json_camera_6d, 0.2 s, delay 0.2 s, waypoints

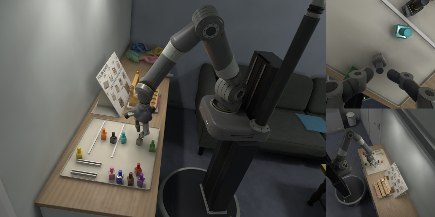R -122 123 1219, -16 78 60, -48 -59 65, 23, tips 0 -25 176, 30 125 157, 0 22 178, -30 124 157. Base. Camera 1687, 13 -81 -57
{"arm": {"position": [-0.122, 0.123, 1.219], "rotation": [-0.866, 0.185, -0.465, -0.476, -0.593, 0.650], "gripper": 0.023, "thumb": [0.000, -0.025, 0.176], "index": [0.030, 0.125, 0.157], "middle": [0.000, 0.022, 0.178], "ring": [-0.030, 0.124, 0.157]}, "base": [0.000, 0.000, 0.000]}

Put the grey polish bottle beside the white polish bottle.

{"arm": {"position": [-0.126, 0.142, 1.232], "rotation": [-0.866, 0.178, -0.467, -0.474, -0.590, 0.654], "gripper": 0.023, "thumb": [0.000, -0.024, 0.176], "index": [0.030, 0.124, 0.158], "middle": [0.000, 0.021, 0.177], "ring": [-0.030, 0.123, 0.158]}, "base": [0.000, 0.000, 0.000]}
